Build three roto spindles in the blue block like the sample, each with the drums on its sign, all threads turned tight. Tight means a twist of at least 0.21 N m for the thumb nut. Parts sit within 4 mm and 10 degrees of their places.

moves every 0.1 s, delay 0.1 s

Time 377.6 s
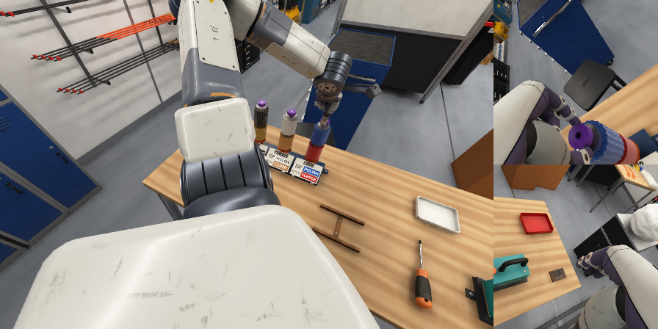C550 R645549225500600500598500520096t515488623i521606624m504606625r487607622l472604602e597539150 L568603387500600500453500412017t515476624i515432626m506455563r490457556l478458551e481516362 E579549

L500500500500456500500t500504500i500496500
L500501500500450500500e543503504
L500501500500447500500t500501500m500501505r500501502l500500502
L501500499500446501500m500501506r500502506l501502505
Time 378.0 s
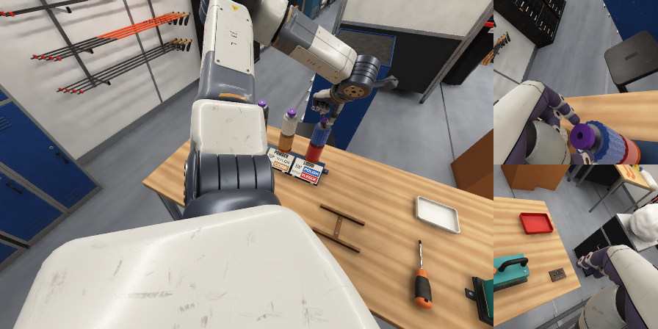C550 R645549225500600500598500520096t515488623i521606624m504606625r487607622l472604602e597539150 L568603387500600500517500401023t515479624i515428626m506455563r490457556l478458551e494520365 E579549

L501500499500447501500m500500506r500502504l500501503
L501500500500448500500m500500506r500502506l501502505
L500500500500447500500m500501505r500501505l500501504
L499500500500447500500m500501504
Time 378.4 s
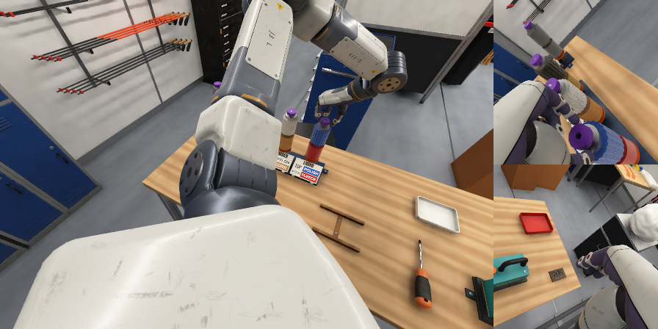C550 R645549225500600500598500520096t515488623i521606624m504606625r487607622l472604602e597539150 L568603387500600500576500435023t515479624i515428626m506456570r490459561l478460555e514518362 E579549

L500500500500447500500m500500502l500500502
L500500500500448500500m500500502r500500501e521511497
L500500501500447499500
L500500501500447499500
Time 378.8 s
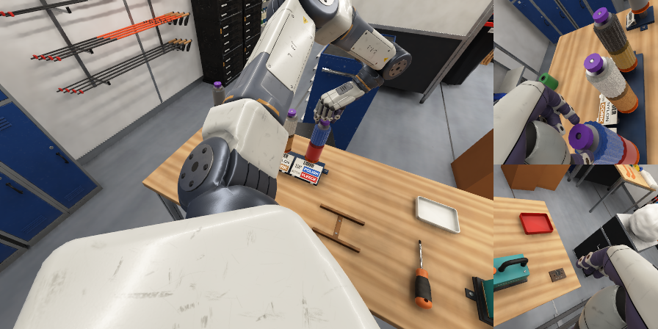C550 R645549225500600500598500520096t515488623i521606624m504606625r487607622l472604602e597539150 L568603387500600501599500517022t515479624i515428626m506457574r490460565l478461559e526522360 E579549

L499500500499447499500
L499500500499448500500
L499500500500448500500
L499500500500447500500
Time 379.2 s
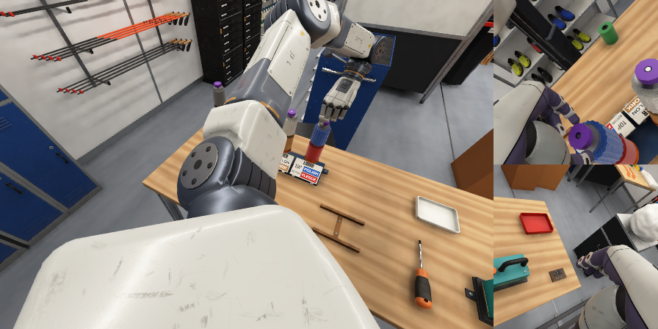C550 R645549225500600500598500520096t515488623i521606624m504606625r487607622l472604602e597539150 L568603387500600500566500575022t515479624i515428626m506457574r490460566l478461559e525528362 E579549

L500500500500447499500
L500500500500447499500
L499500500500450500500
L499500500500455500500
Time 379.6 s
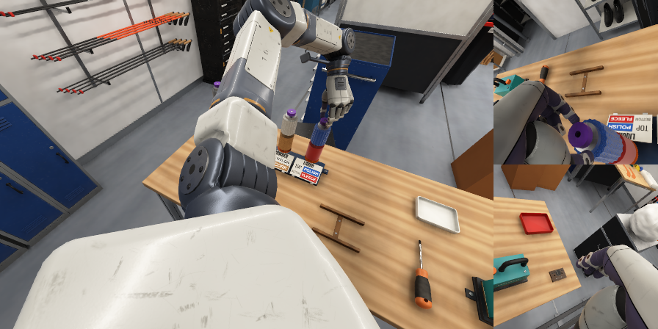C550 R645549225500600500598500520096t515488623i521606624m504606625r487607622l472604602e597539150 L568603387500600500484500599022t515479624i515428626m506457574r490460566l478461559e510529367 E579549

L500500499500459500500
L501500499500464499500e462497499
L501499499500465499500
L501499500500462500500
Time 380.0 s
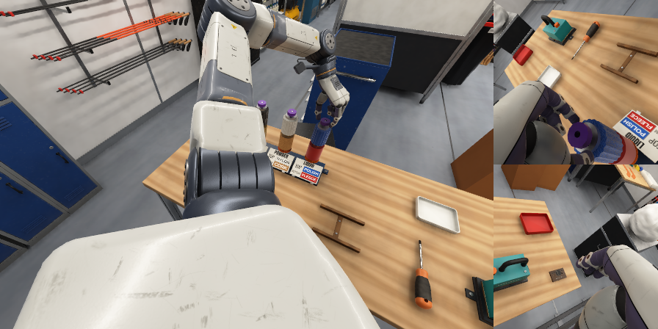C550 R645549225500600500598500520096t515488623i521606624m504606625r487607622l472604602e597539150 L568603387500600500433500574022t515479624i515428626m506457574r490460566l478461559e491529368 E579549

L500499500500456500500
L499500500500451500500
L499499500501448500500
L500499501501447500500
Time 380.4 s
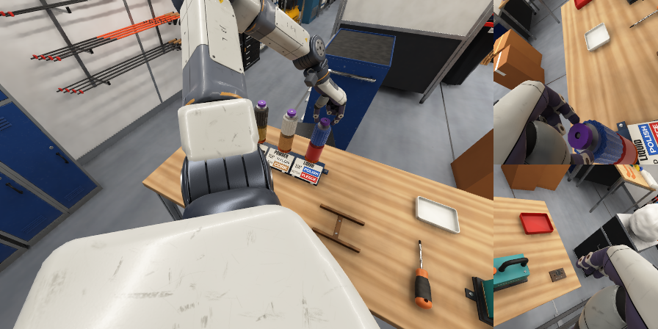C550 R646549225500600500598500520096t515488623i521606624m504606625r487607622l472604602e597539150 L568603387499600499401500516022t515479624i515428626m506457574r490460566l478461559e484515362 E579549

L501500501501449500500
L501500501501452499500
L501500500501464499500
L501500500501483500500
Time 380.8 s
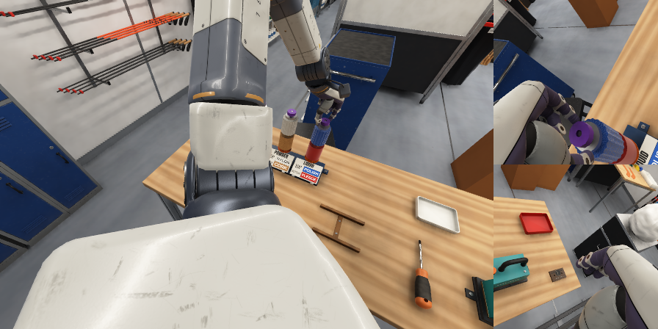C550 R645549225500600500598500520096t515488623i521606624m504606625r487607622l472604602e597539150 L568603387500600500415500447022t515479624i515428626m506457574r490460566l478461559e499494349 E579549

hold
L499500502500500500500
hold
hold
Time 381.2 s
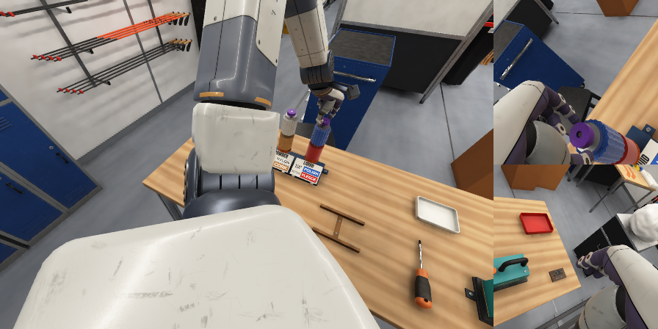C550 R645549225500600500598500520096t515488623i521606624m504606625r487607622l472604602e597539150 L568603387500600500420500440022t515479624i515428626m506457574r490460566l478461559e506491344 E579549

L502500499
hold
L501501499
hold
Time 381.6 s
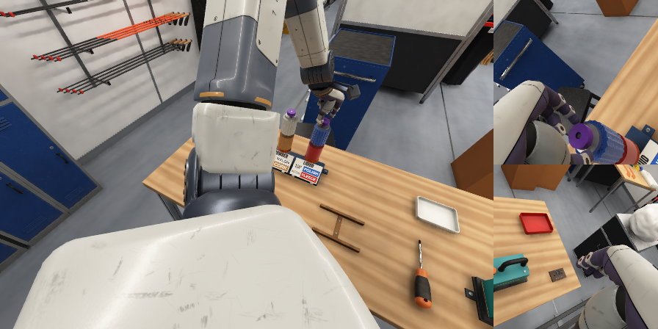C550 R645549225500600500598500520096t515488623i521606624m504606625r487607622l472604602e597539150 L568603387500600500420500440022t515479624i515428626m506457574r490460566l478461559e506491345 E579549

L500500500
hold
Lt500495500i500506499
L501500500500502500500
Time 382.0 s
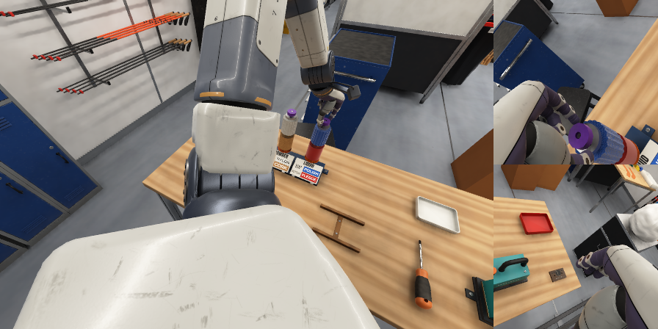C550 R645549225500600500598500520096t515488623i521606624m504606625r487607622l472604602e597539150 L569603387500600500420500440022t515479624i515428626m506457574r490460566l478461559e507491344 E579549

L500501501500505500500
L500501501500509500500t501500500i500501500
L499500501500516500500t501486496i502514496m500500498r500500499l501500499
L500500500500528500500t503472491i505528490m500500497r500500497l501500497
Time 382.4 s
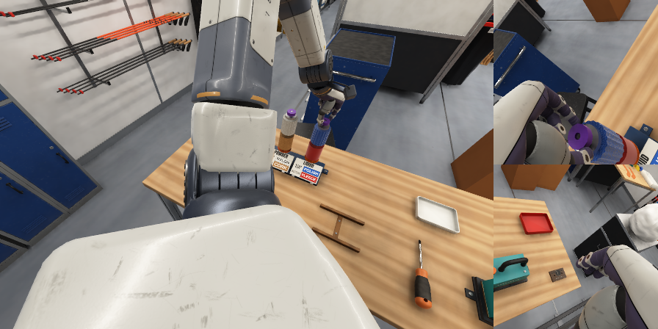C550 R645549225500600500598500520096t515488623i521606624m504606625r487607622l472604602e597539150 L569603387500600500414500448017t515476624i515432625m506457574r490460566l478461559e503493347 E579549

L500500500499540500500t503464485i506535484m500500497
L500500501499549500500t503466486m500500497r500500497
L500500501500553500500t502468488i503530487m500500497r500500497l501500498
L501500501500554500500t502471489i503528488m500500497l501500498
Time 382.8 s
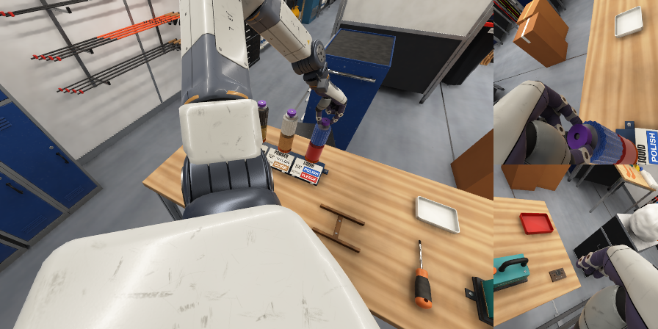C550 R645549225500600500598500520096t515488623i521606624m504606625r487607622l472604602e597539150 L569603387500600500400500497012t516473624i517435625m507457571r491460563l479461557e487507358 E579549

L501500501500553500500t502472490i503527489m500500497r500500497l500500498
L501500501500546500500t501477492i502522492m500500497r499500497l500500498
L500500501500538500500t499481495i503518495m500500497l500500498
L500500501500535500500t498486497i502513497m500500497r500499498l500499498
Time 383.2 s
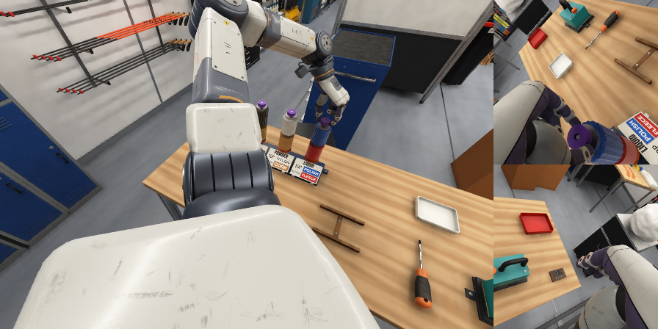C550 R645549225500600500598500520096t515488623i521606624m504606625r487607622l472604602e597539150 L569603387500600501429500571013t517473624i515434625m507457567r490460559l479461554e487527367 E579549

L500500501500535500500t498489497i502511497r500499498
L501501500500536501500t497493498i501509498m500499498l500499499
L502500500500541501500t497496499i501507498r500499499l500499499
L503500499500548501500t498494498i502510497m500498499r500498499
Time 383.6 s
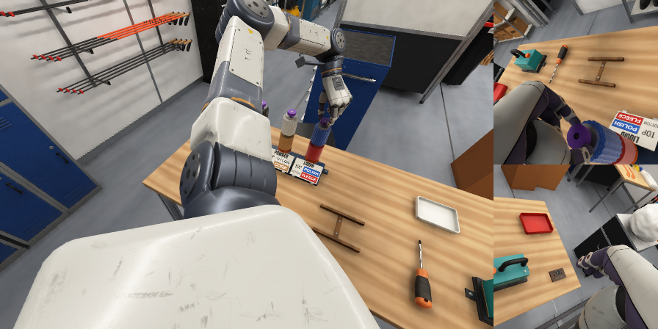C550 R645549225500600500598500520096t515488623i521606624m504606625r487607622l472604602e597539150 L568603387500600501474499597014t516473624i515433625m507456564r490459557l479459552e500531369 E579549

L503501499500554500500t499489497i503514496
L503501499500556500500t499485496i503517495
L502500498500556501500t500479494i503522493
L502500498500555501500t501475492i504526491l500499500e530488485
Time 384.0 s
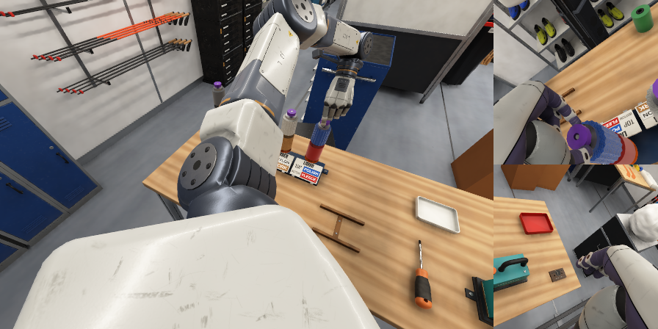C550 R645549225500600500598500520096t515488623i521606624m504606625r487607622l472604602e597539150 L568603388501600500549499587014t515473624i516434625m507455563r490457556l478459551e520529365 E579549

L502500498500555501500i504525491
L502500498501555501500t501476492i503524491
L502500498501555500500t501478493i500522492
L501500498500555500500t502479494i500520493
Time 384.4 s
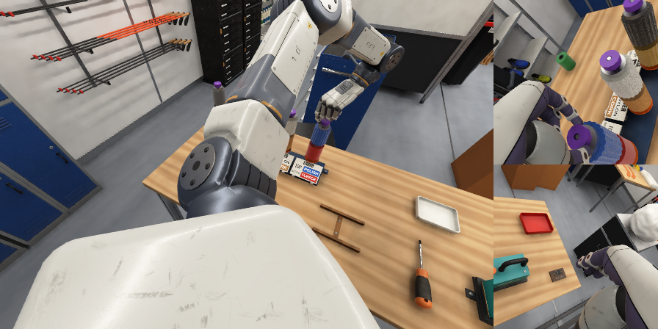C550 R645549225500600500598500520096t515488623i521606624m504606625r487607622l472604602e597539150 L568603387500600500594500535013t514473624i518435625m507455563r490457556l478458551e528523360 E579549

L501500498500555500500t502481494i502518494
L501500498500556500500t501484496i502515496
L501500498500555500500t500487497i502512497e470490505
L500500498500555500500t500489497i501511497
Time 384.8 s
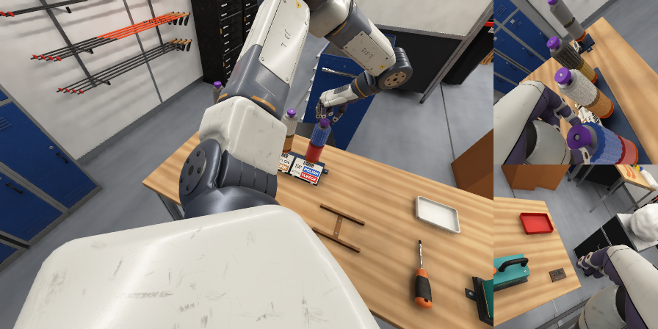C550 R645549225500600500598500520096t515488623i521606624m504606625r487607622l472604602e597539150 L568603388500600500585500448014t516473624i515434625m507455563r490457556l478458551e521516359 E579549

L500500499500555500500t499491498i501510498
L500500499500555500500t499492498i501508498
L500500499500555499500t498493498i501507498
L500501498500555499500t498493498
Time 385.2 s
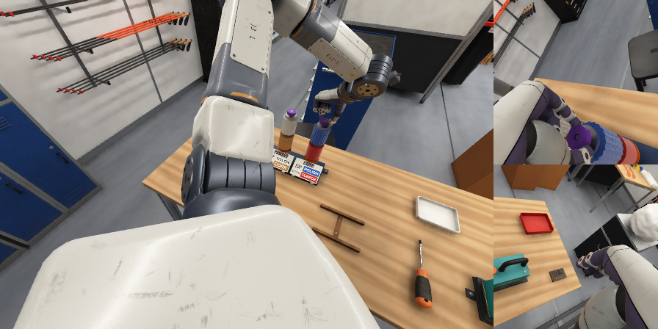C550 R645549225500600500598500520096t515488623i521606624m504606625r487607622l472604602e597539150 L569603388499600500522500402015t516474624i515434625m507455563r490457556l478458551e504514362 E579549

L500501498500553500500t498494499i501506499m500501501r499500501l501501501e454500498
L500500498500548500500t499489498i502509498
L499500499500534499500t500484496i503515496
L499500500500516499500r500500499l500500499
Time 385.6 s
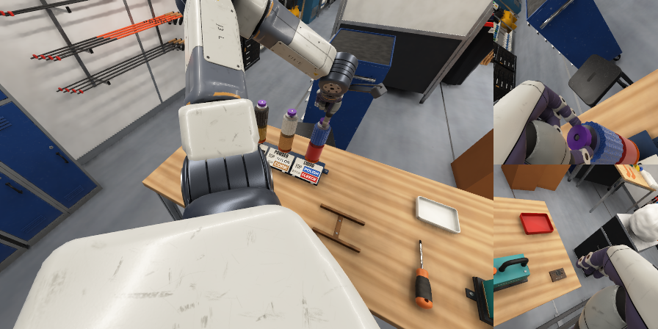C550 R645549225500600500598500520096t515488623i521606624m504606625r487607622l472604602e597539150 L569603387499600500452500412014t516474624i515434625m507456564r490457557l478459552e485515362 E579549

Lt499486496m500499499
L500500500t499490498i501511497r500499499
Lt499494499i500507499
Lt499496499i500505499m500501502r500500501l501500501
Li500505499m500501503r500501503l501501502
